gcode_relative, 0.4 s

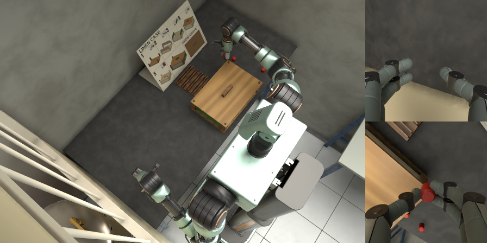R 467 -523 960, 0 0 -100, 69 -72 0, 11, tips 0 -14 145, 12 14 146, -12 14 146. L 400 248 957, 38 -5 -92, -93 -2 -38, 40, tips 0 29 145, 12 -28 147, -12 -28 147. Base. Camera 53 354 2368, 24 -29 -93, -80 -60 -2

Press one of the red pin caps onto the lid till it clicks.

T1 G91 G1 X-20.6 Y-6.2 Z-0.2 A0.0 B0.0 C0.0 S0.0
T2 G91 G1 X0.0 Y0.0 Z0.0 A0.0 B0.0 C0.0 S39.7
